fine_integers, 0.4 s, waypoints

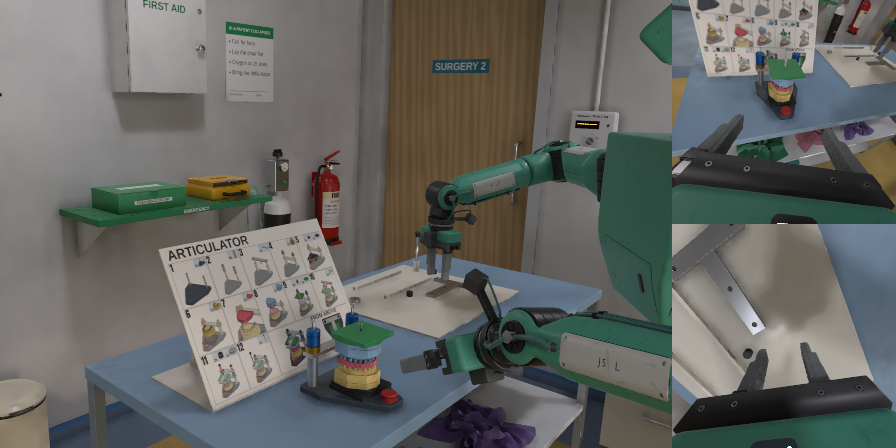R 428 -503 91, 0 0 -100, -61 79 0, 46. L 465 192 156, 50 -71 -50, -82 -57 -1, 110. Base. Camera 538 1056 540, 10 -97 -21, -99 -11 3
42773,-50286,9070,-10181,29699,59,4589,46520,19189,15619,21102,-11071,12306,11000,0,0,0

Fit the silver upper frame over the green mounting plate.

38403,-64175,4984,-15021,27568,40,4589,46544,19175,15608,21096,-11059,12307,11000,-5,-12,1
